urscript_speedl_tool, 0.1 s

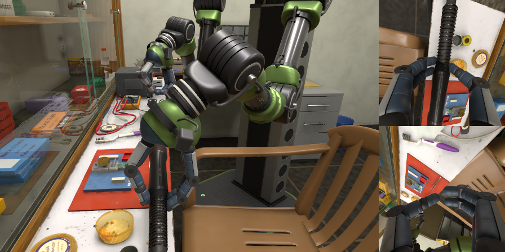R -94 209 755, -7 90 -43, 71 35 62, 7, tips 0 -13 129, 12 11 131, -12 11 131. L -44 259 340, -17 96 -21, -96 -21 -16, 20, tips 0 19 145, 12 -17 145, -12 -19 145. Base. Camera 348, 1 38 93, 100 -2 0

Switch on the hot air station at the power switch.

speedl(in_tool([0.003, 0.000, -0.002, 0.00, 0.01, 0.04]), a=5) # right
rq_move(241) # right
set_thumb([0.000, 0.000, 0.000]) # right
set_index([0.000, 0.000, 0.000]) # right
set_middle([0.000, 0.000, 0.000]) # right
speedl(in_tool([-0.007, 0.003, 0.000, 0.00, 0.00, 0.00]), a=5) # left
rq_move(244) # left
set_thumb([0.000, 0.000, 0.000]) # left
set_index([0.000, 0.000, 0.000]) # left
set_middle([0.000, 0.000, 0.000]) # left
set_base([0.000, 0.000, 0.00])
